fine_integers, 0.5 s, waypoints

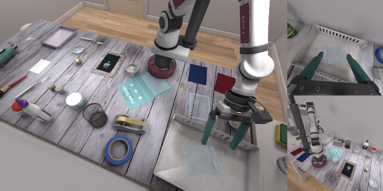R 396 288 158, 56 11 -82, 19 -98 0, 80. Camera 565 84 584, -50 -17 -85, -35 94 2
39621,28834,15836,-29290,-2829,-9203,7990

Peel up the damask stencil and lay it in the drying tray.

done
